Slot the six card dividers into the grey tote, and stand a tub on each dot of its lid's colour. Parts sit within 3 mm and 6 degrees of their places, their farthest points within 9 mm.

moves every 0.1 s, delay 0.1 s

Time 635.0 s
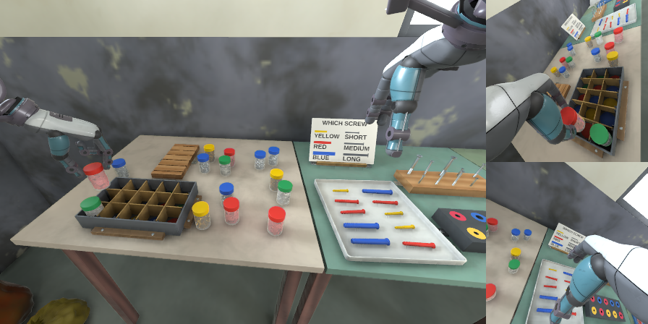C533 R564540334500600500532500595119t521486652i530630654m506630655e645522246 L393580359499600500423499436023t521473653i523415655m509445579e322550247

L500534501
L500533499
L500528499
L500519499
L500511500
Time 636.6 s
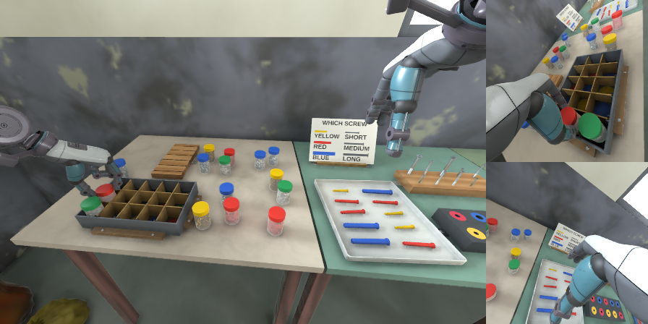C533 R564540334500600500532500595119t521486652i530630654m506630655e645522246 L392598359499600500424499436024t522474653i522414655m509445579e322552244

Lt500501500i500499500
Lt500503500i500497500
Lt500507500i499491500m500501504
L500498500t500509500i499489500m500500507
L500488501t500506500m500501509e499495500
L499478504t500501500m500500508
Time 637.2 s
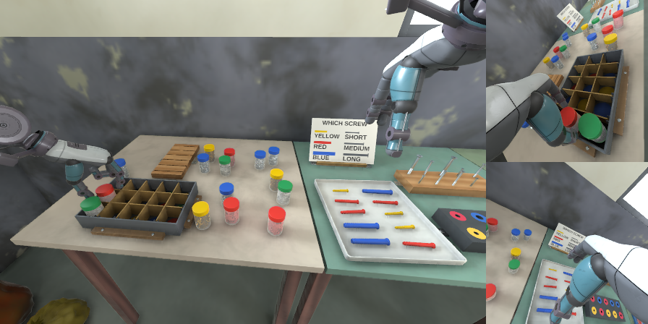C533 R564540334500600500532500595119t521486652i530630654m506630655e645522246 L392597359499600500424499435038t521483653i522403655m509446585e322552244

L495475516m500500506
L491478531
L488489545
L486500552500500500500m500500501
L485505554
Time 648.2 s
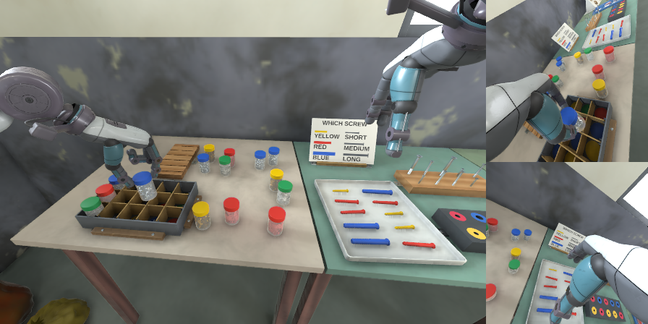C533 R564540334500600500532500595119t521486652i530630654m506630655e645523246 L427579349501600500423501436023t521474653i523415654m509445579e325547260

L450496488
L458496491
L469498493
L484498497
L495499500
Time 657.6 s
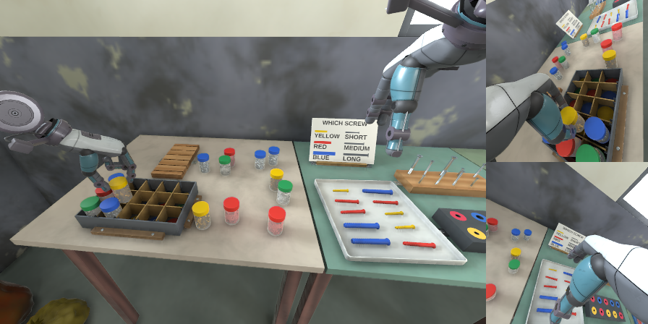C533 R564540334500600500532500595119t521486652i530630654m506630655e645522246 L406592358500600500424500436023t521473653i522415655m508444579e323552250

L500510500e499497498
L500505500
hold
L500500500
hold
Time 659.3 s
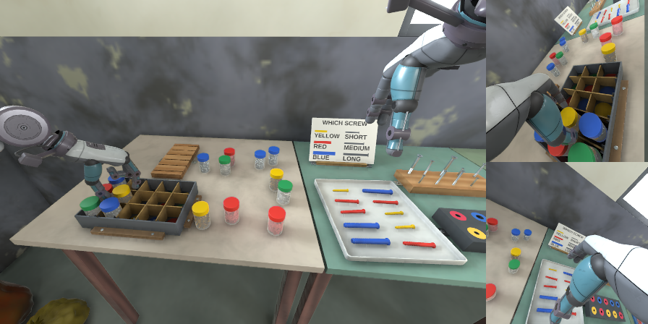C533 R564540334500600500532500595119t521486652i530630654m506630655e645522246 L406596358500600500424500435038t521483653i521404655m508445584e322552249

L522477520t500498500m500501506
L532487530t500499500m500501505
L537496535
L539502537m500500501
L539503536
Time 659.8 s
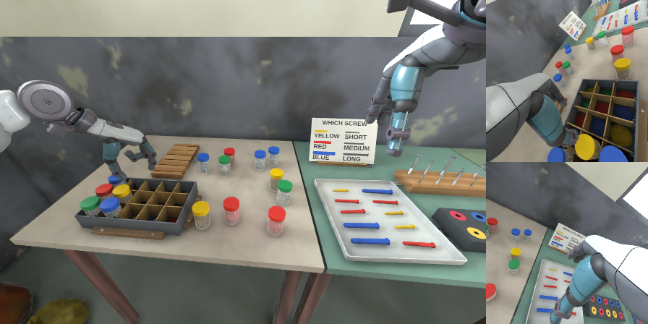C533 R564540334501600500532500595119t521486652i530630654m506630655e645522246 L418587369500600499424499435039t522483653i521402655m508446593e327545266

L539504536
L540504536501501500500
Re500499500 L540505537e528487544
L540505537e530490543
L539505536e532490541
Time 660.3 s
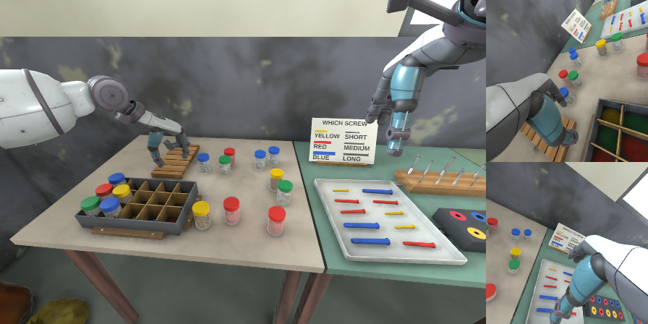C533 R563540334501600500532500595119t521486652i530630654m506630655e644522246 L439588389499600499423499436039t522483653i521401655m508446593e340535291

L538503535e532492538
L531503529e528493530
L523503522e521497522
L511501512e511497510
Le503499503
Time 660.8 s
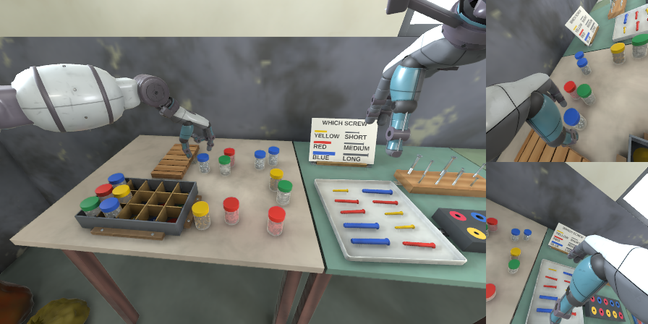C533 R564540334501600500532500595119t521486652i530630654m506630655e644522245 L456590405499600499423499436039t522483653i521401655m508446593e356532310

hold
hold
L500514501t500498500i500502500
L501525502t500495500i501505500
L501523502i501505500
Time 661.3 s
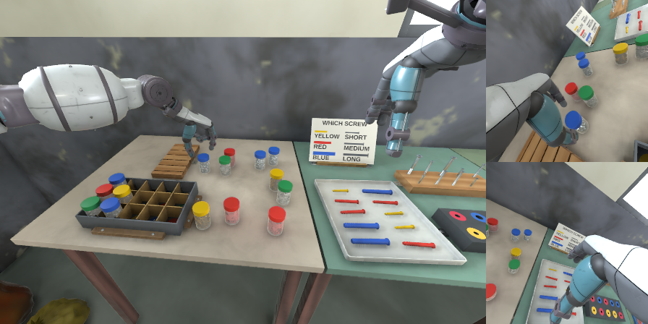C533 R564540334500600500532500595119t521486652i530630654m506630655e645522246 L457592406500600500423500436039t522483653i521402655m508446593e357532311

L500512501t500496500i501505500
Lt500496500i500505500
Li500505500
Lt500496500i500506500
Lt500496500i501506500
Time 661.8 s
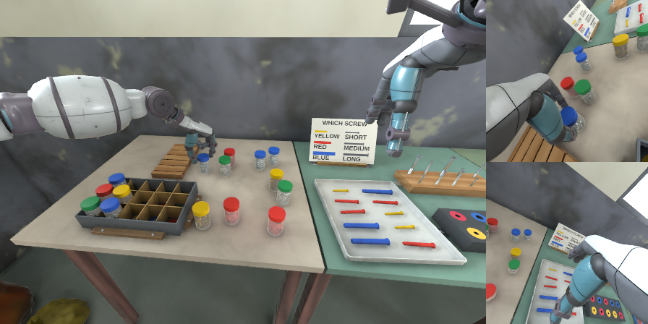C533 R564540334500600500532500595119t521486652i530630654m506630655e645522246 L458598407500600500423500436028t522476653i522410655m508446593e357533311

Lt500496500i501506500
Lt500498500i500504499
Lt500491499i501510498m500500497
L500499500t501484497i502516496m500501496
L500491500t501481496i502518496m500500496
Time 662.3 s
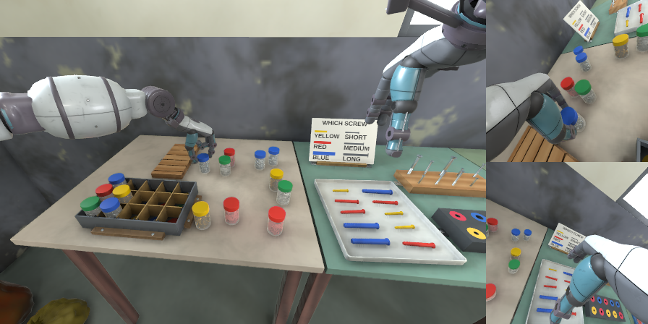C533 R564540334500600500532500595119t521486652i530630654m506630655e645522246 L458598407500600500423500436023t522474653i523414655m509446591e357533311

L499481499t502480495i503520495m500500496
L494473495m500500496
L486471489t501481496m500500496
L474476482m500500496e478504478
L465483475e472509470
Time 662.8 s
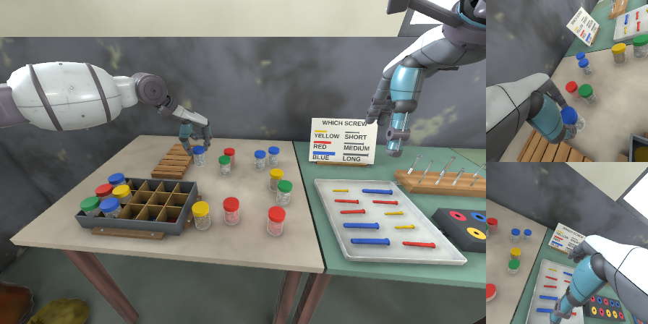C533 R564540334500600500532500595119t521486652i530630654m506630655e644522245 L453587404500600501423500436022t522473653i523414655m509446585e354531308

L460488472m500500496
L460489472
L460490472
L460491471m500498498
L460491471
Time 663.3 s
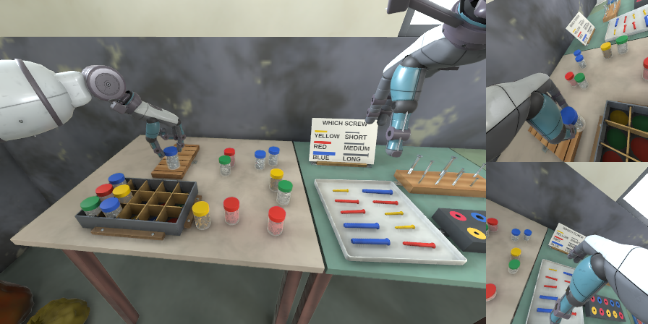C533 R564540334500600500532500595119t521486652i530630654m506630655e645522245 L433582389500600501424500436022t522473653i523414655m509446580e339535290

L460490472
L460491472
L462491473
L469494478
L478496484
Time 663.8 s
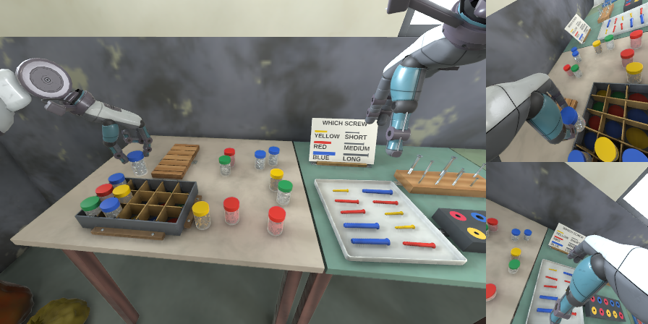C533 R564540334500600500532500595119t521486652i530630654m506630655e645522246 L412577374500600501424501436023t522473653i523415655m509444579e328543269

L488498492
hold
hold
hold
L500510501
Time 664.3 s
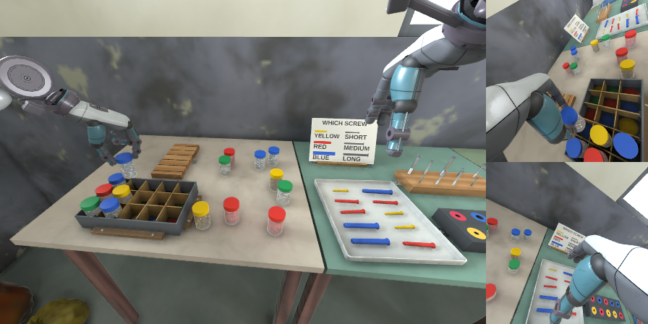C533 R564540334500600500532500595119t521486652i530630654m506630655e645522245 L408577371500600500423500436023t522473653i523414655m509444579e326546263

L499521502
L499530502
L499533501
L500532500
L500527499
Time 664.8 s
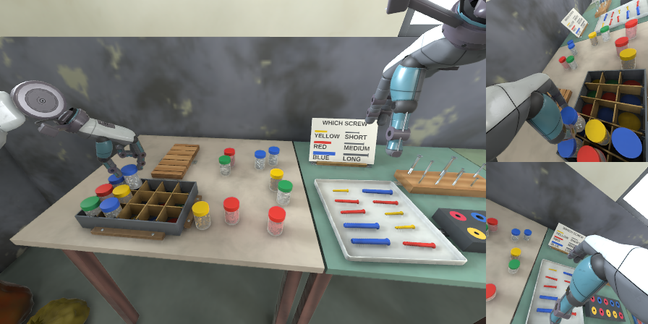C533 R564540334500600500532500595119t521486652i530630654m506630655e645522245 L407590372500600500423499436023t522473653i523414655m509444579e326547262

L500518499
L500510499
L500505500
L500503500
hold
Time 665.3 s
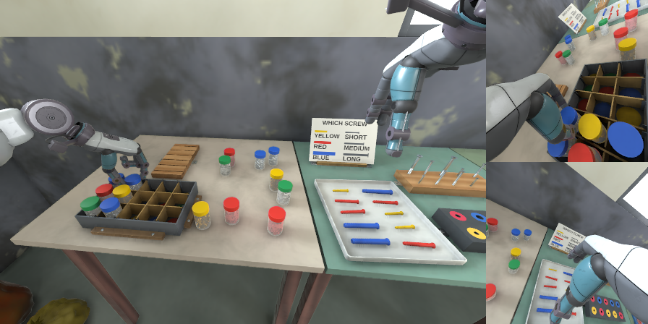C533 R564540334500600500532500595119t521486652i530630654m506630655e645522246 L407598372500600500423500436023t522473653i523415655m509444579e326548262

hold
L500501500t501490498i501510498
L500501500500499500500t501500500i500501500
Lt500501500i500499500
hold
Lt499500500i500499500
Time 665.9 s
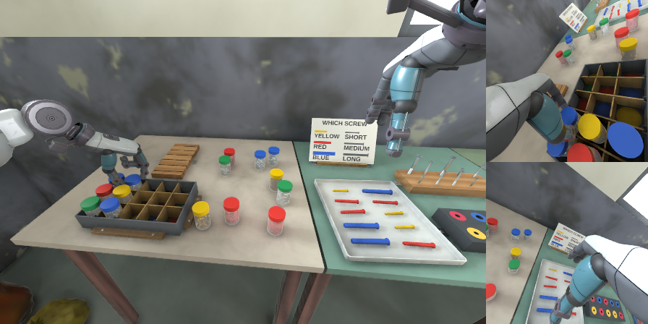C533 R564540334500600500532500595119t521486652i530630654m506630655e645522246 L407598372500600500424500435026t522475653i522413655m509444579e326548261

Lt500501500i500499500
Lt500504500i500495500m500500501
L500498500t500508500i499490500m500501506
L501489500t500509500i499490500m500502509e499495502
L503480499t500505500m500502509
L512475494t500501500m500500507
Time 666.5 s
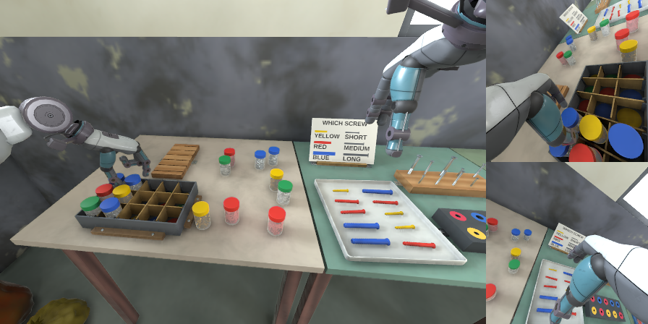C533 R564540334500600500532500595119t521486652i530630654m506630655e645522245 L408595372500600500424500435039t521483653i521402655m509446586e326548261

L523475488500499500500m500499505
L535485482
L543495478500498500500m500500502
L546501476
L546503476499498500500
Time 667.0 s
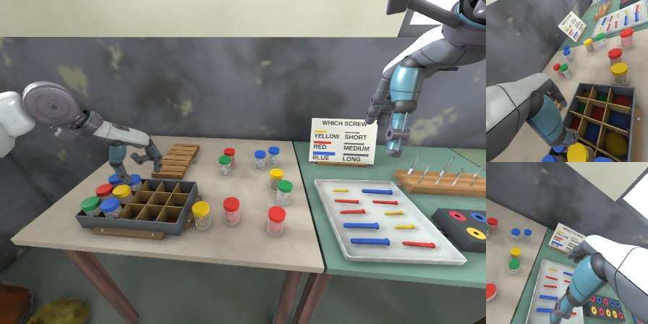C533 R564540334500600500532500595119t521486652i530630654m506630655e645522246 L424587363499600500426500433039t521483653i521401655m509446593e326546264

L546504476
L546503477500499499500
L546503476500498499500
L546503476
L545503476500499500500e513489528
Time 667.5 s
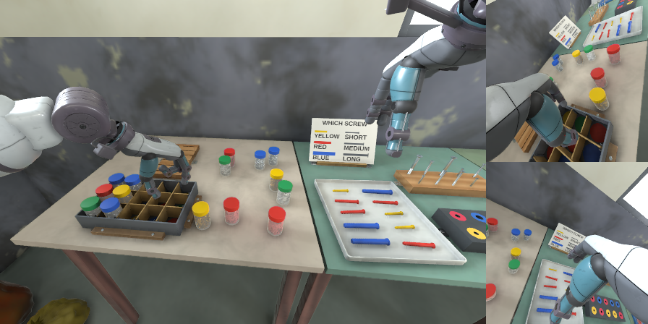C533 R564540334501600500532500595119t521486652i530630654m506630655e645522246 L448589350499600500428499431039t521483653i521401655m509446593e330542274

L543504477500499500500e515491530
L536503481500499499500e515493527
L526502487500499499500
L513501493
L504500497
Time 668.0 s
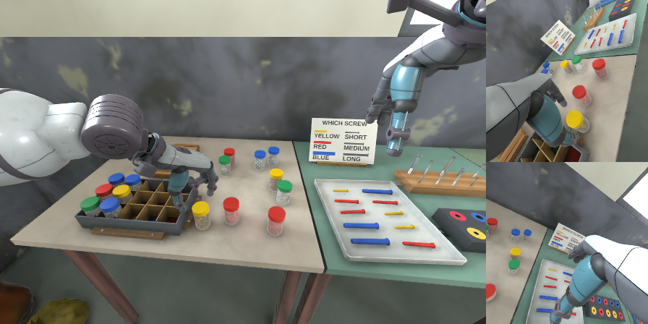C533 R564540334500600500532500595119t521486652i530630654m506630655e644522246 L467591341499600500429499429039t521483653i521401655m509446593e338537288

hold
hold
L501513502t500498500i500502500
L501525503t500495500i500505500
L500523502i500505500
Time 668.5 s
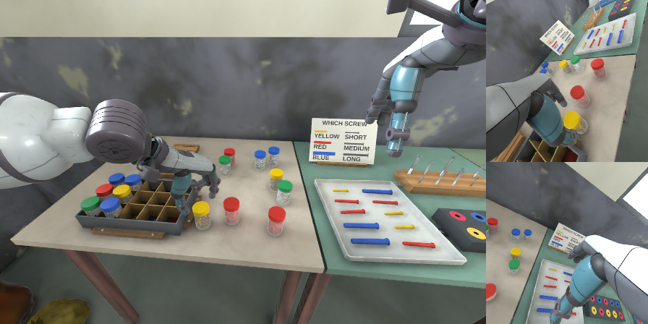C533 R564540334500600500532500595119t521486652i530630654m506630655e645522246 L468594341500600500429500429038t521482653i521402655m509446593e338537289

L500512501t500496500i500506500
L500504499t500496500i501506500
L500501499t500496500i501506500
L500500500t500496500i501506500
Lt500496500i500506500
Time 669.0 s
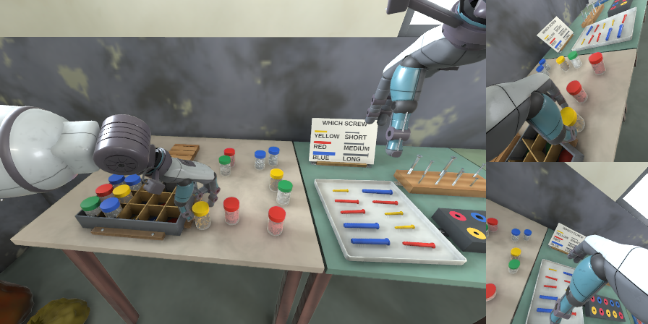C533 R564540334500600500532500595119t521486652i530630654m506630655e645522246 L468599341500600500429500429027t521476653i522411655m509446593e339538289

Lt500496500i500503500
Lt500496499i500505499
Lt501489498i502512497m500500497
L500498500t501483496i503518495m500501496
L500490500t501481496i503519495m500500496
L500479500t501480496m500500496
L496466500i502519495m500500496
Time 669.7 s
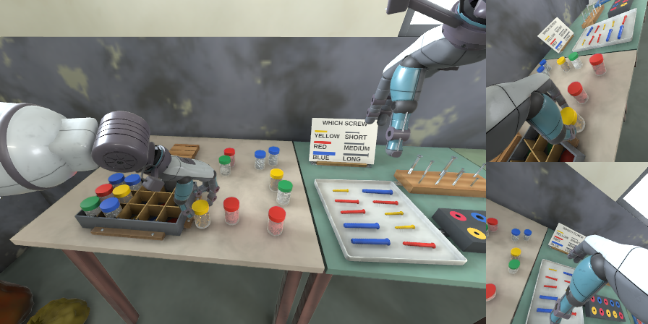C533 R564540334500600500532500595119t521486652i530630654m506630655e645522245 L468596341500600500429500429022t521473653i523415655m509446589e339537289

L489458501m500500496
L476463501500501500500m500500496
L463474501500502500500
L454486500499503500500m500500496
L450493501499503500500
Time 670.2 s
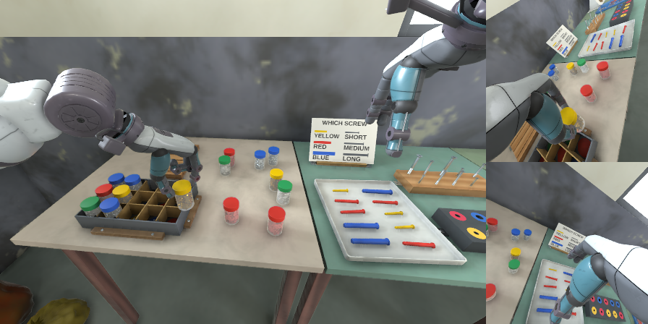C533 R564540334500600500532500595119t521486652i530630654m506630655e645522245 L456579342500600500428500431022t521473653i523415655m509446583e333538280

L450496501500502500500
L450497501500502501500m500499498e484520459
L450496501500503501500e488517461
L452497502e492515467
L461497502499502500500e495512476
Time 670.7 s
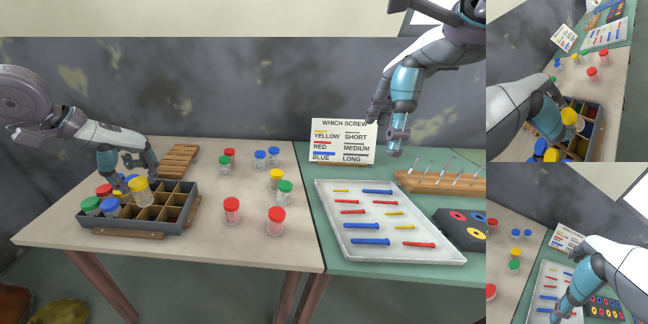C533 R564540334500600500532500595119t521486652i530630654m506630655e645522246 L429577342500600500424501435023t521473653i523415655m509445579e324549257

L473499501
L486499500500501501500
L496499500
hold
hold
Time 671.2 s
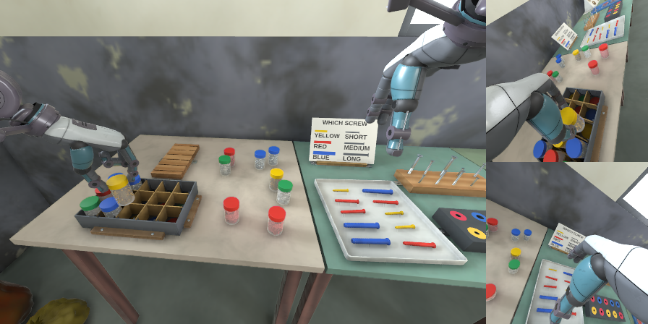C533 R564540334500600500532500595119t521486652i530630654m506630655e645522246 L419576342500600500423500436023t521473653i523415655m509445579e322553248

L500510501
L499522502
L499530502
L500533500
L501532500
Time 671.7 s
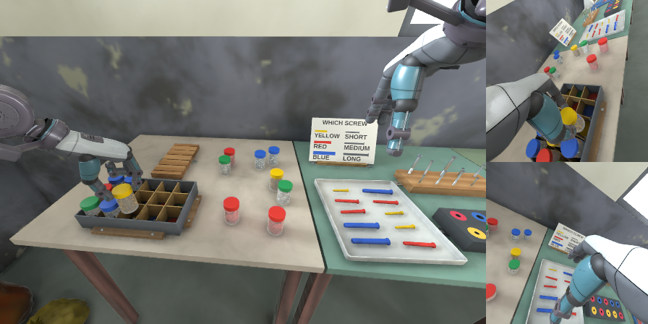C533 R564540334500600500532500595119t521486652i530630654m506630655e645522246 L419586343500600500423500436023t521473653i523415655m509445579e322554247

L500528499
L500518499e499499495
L500510500e499498497
L500504500e499498498
L500503500
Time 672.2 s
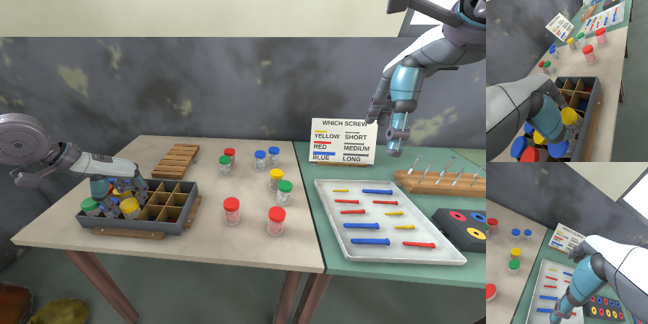C533 R564540334500600500532500595119t521486652i530630654m506630655e645522246 L419598343500600500423500436023t521473653i523415655m509445579e322555244

hold
L500501500
hold
hold
L500500500
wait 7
L500501500500499500500t502486497i502513497
Lt500496499i500504499
L500501500500499500500t500501500i500499500
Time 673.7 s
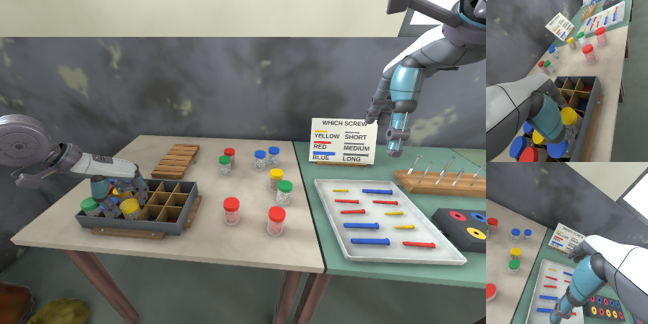C533 R564540334500600500532500595119t521486652i530630654m506630655e645522246 L419598343500600500424500436023t521473653i523415655m509445579e322554244

hold
Lt500501500
Lt500501500i500499500
Lt500503500i499497500
L500499500t501507500i499491500m500501505
L500489500t500509500i499489500m500500507
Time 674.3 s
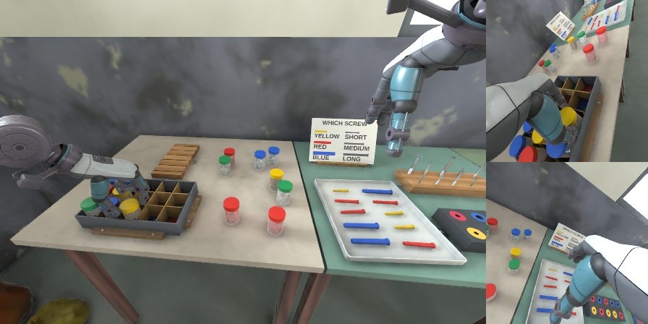C533 R564540334500600500532500595119t521486652i530630654m506630655e645522246 L419598343500600500424500435029t521477653i522411655m509445579e322554244

L502478502t500505500m500500507
L512473509500498500500m500500508
L524475517500496500500i500499500m500500507
L535485525500494500500
L541495530500492500500
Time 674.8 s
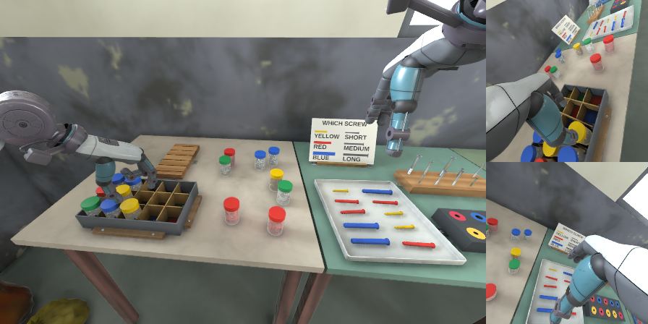C533 R564540334501600500532500595119t521486652i530630654m506630655e645522246 L426587348500600500427500432040t521484653i521401655m509446591e323552252

L543501532500492500500m500500501
L544502532500492500500
L544502532501492500500
L543503532501492500500e528480551
L543503532501492500500e530484549
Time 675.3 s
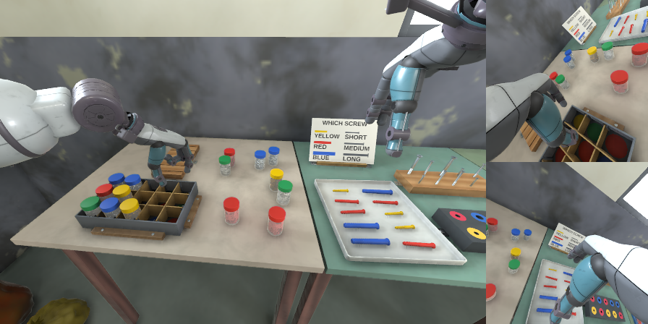C533 R564540334501600500532500595119t521486652i530630654m506630655e645522246 L449587365500600499438499422040t521483653i521401655m509445593e334538280

L543503532501492500500
L544503533501492500500
L544503532501492500500
L544503532501492500500
L543503532501492500500e542489538
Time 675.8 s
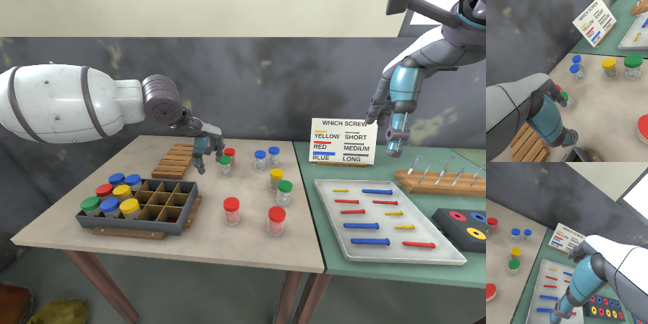C533 R564540334501600500532500595119t521486652i530630654m506630655e645522246 L472588382500600499450499414040t521483653i521401655m509445593e353529306

L542503533501492500500e544492536
L543503533501492500500e546493534
L544503532501492500500e548495532
L543503532502492500500
L543503532502492500500
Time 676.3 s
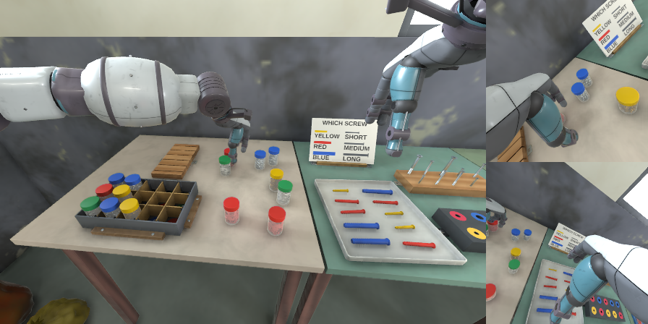C533 R564540334501600500532500595119t521486652i530630654m506630655e645522246 L495589399499600499463498407040t521483653i521401655m509445593e377524325

L542502532501492500500
L534502526501493500500e541501518
L525502519501495500500
L512502510
L503501503
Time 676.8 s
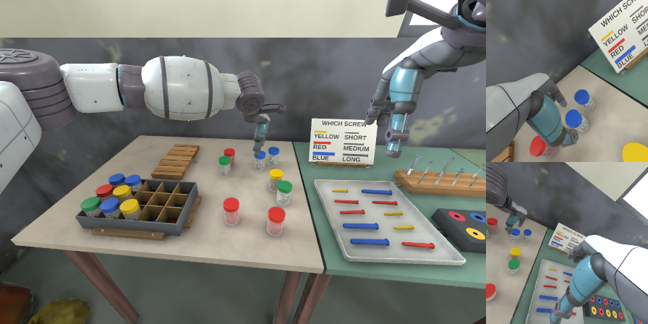C533 R564541334500600500532500595119t521486652i530630654m506630655e644522246 L513591412499600499474499404040t521483653i521401655m509445593e400523336

hold
hold
L499513502t500498500i500502500
L499524503t500495500i500505500
L499523502
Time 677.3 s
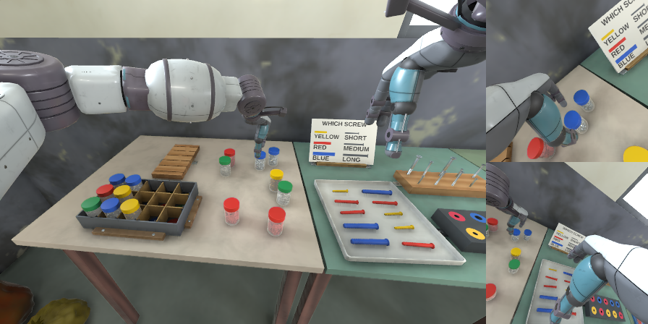C533 R564541334500600500532500595119t521486652i530630654m506630655e645522246 L512594413499600500474499404038t521483653i521402655m509445593e402524337

L500512501t500496500i500505500
Lt500496500i501505500
Li501506500
Lt501496500i501506500
Lt500496500i500505500
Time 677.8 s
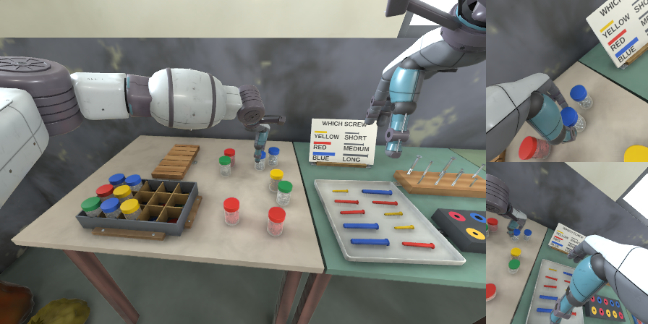C533 R564541334500600500532500595119t521486652i530630654m506630655e645522246 L512599413500600500474500404028t521477653i522411655m509445593e402527338

Lt500501500i500505500
Li500502500
Lt501493499i501506499m500500499
L500499500t501485498i502513497m500501496
L500489500t502480496i503518495
L500475500m500500496e498493498
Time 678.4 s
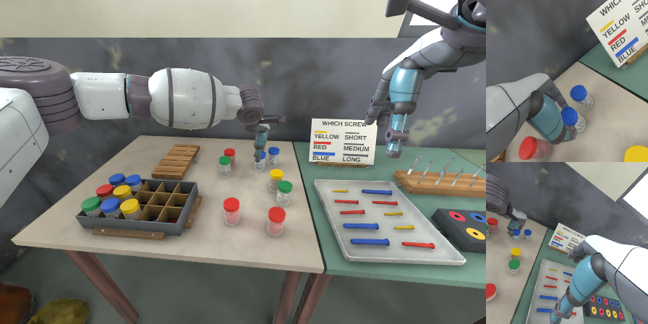C533 R564541334500600500532500595119t521486652i530630654m506630655e645522246 L512599413500600500474500404024t521475653i523415655m509446591e402526337

L499459499t501481496i503519495m500500496
L496452497m500500496
L484454490500503500500m500500496
L471467482500506500500m500500496
L460483477500507500500e454501480
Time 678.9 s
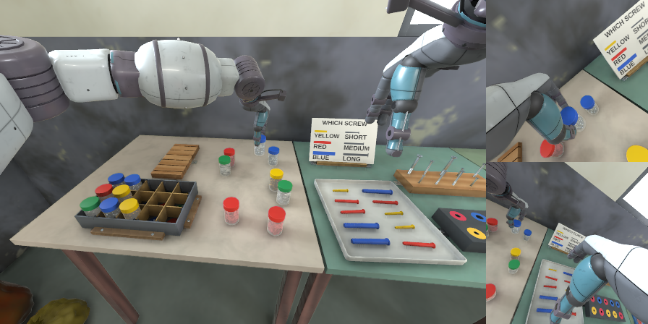C533 R563540334500600500532500595119t521486652i530630654m506630655e644522246 L509579411500600500472500404023t521474653i523416655m509446585e398518334

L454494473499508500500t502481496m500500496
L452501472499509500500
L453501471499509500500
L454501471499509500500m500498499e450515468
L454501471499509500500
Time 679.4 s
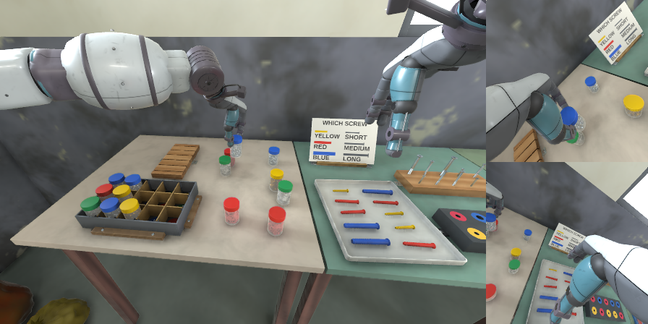C533 R564540334500600500532500595119t521486652i530630654m506630655e645522245 L487575397500600501458500409023t521474653i523416655m509446579e372520321

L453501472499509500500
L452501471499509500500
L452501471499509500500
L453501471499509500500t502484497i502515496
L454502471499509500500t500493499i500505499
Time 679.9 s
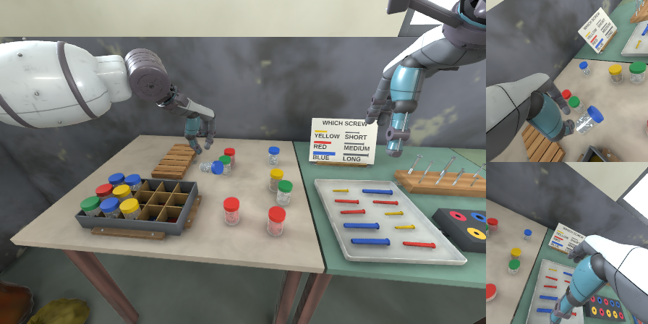C533 R564540334500600500532500595119t521486652i530630654m506630655e645522245 L462575382500600501444501417000t523459650i525432651m509444579e348528301

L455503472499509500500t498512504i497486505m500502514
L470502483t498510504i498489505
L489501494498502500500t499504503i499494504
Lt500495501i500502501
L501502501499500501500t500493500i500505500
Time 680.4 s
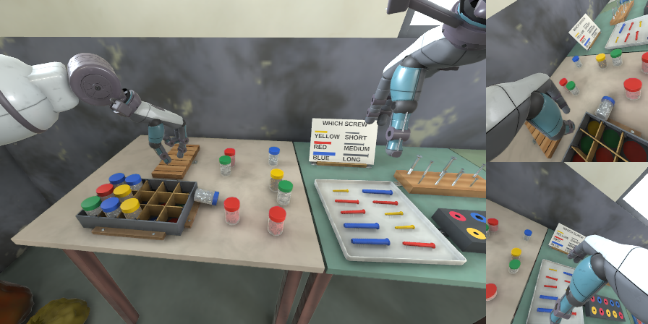C533 R564540334501600500532500595119t521486652i530630654m506630655e645522246 L445576371501600501435501424008t521463653i524424655m509446592e336536284

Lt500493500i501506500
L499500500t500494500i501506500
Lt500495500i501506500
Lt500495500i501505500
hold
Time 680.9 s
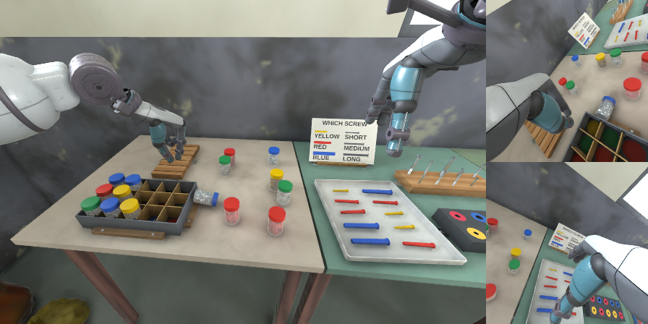C533 R564540334501600500532500595119t521486652i530630654m506630655e645522246 L445576371500600500435500424000t521453654i525432656m509446593e336535284

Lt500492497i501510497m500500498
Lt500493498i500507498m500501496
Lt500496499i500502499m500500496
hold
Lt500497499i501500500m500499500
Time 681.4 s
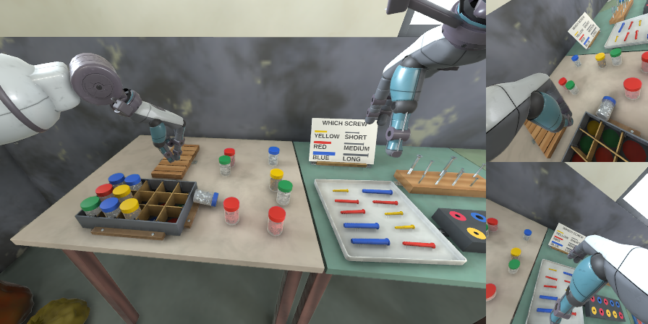C533 R564540334500600500532500595119t521486652i530630654m506630655e645522246 L445576371500600500435500424000t521452654i525436655m509446589e336535284

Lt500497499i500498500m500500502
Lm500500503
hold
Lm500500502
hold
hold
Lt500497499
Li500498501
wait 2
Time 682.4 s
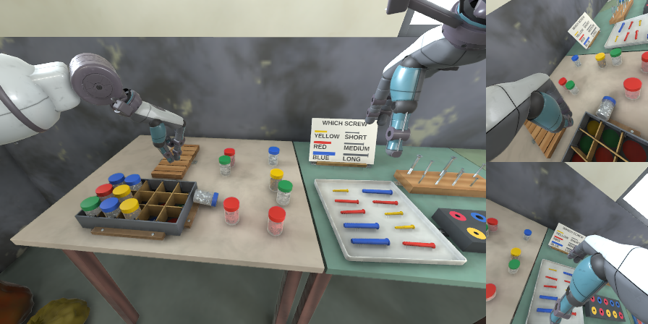C533 R564540334500600500532500595119t521486652i530630654m506630655e645522246 L445576371500600500435500424000t521453654i525436655m509446592e336535284

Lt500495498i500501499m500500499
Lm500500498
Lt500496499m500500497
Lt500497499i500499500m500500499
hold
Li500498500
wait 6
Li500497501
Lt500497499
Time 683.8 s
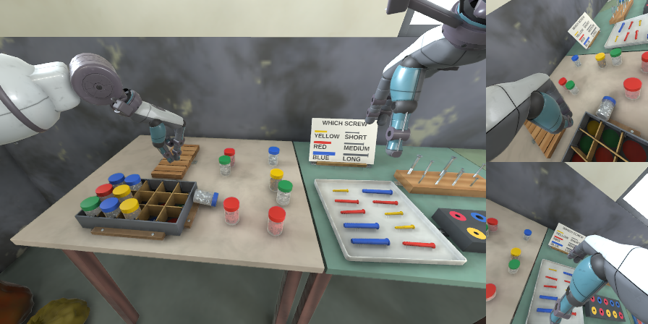C533 R564540334500600500532500595119t521486652i530630654m506630655e645522246 L445576371500600500435500424000t521453653i526437655m509446590e336535284

Li500498500
Lt500496499i500501499m500500499
L503501498t500501500i499496501
L508502495500501500500t500517501i497479503m500500501
L514504491500502500500t500532501i497469502m500500503
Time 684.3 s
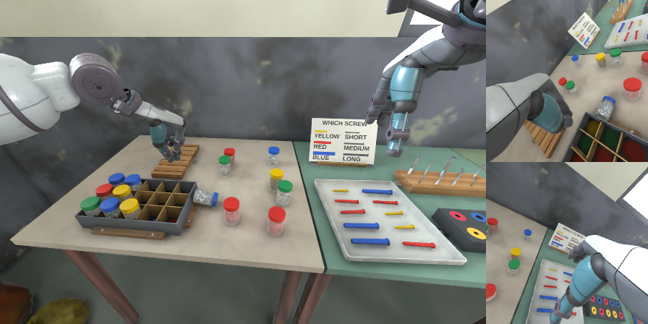C533 R564540334500600500532500595119t521486652i530630654m506630655e645522246 L445576371500600500435500424000t520452653i526436655m509446590e336535284

L519506488500502500500t500530500i497470500
L522507486500502500500t501517499i498479498
L523507486500502500500i499491497
L523508486500503500500
L522508487500503500500
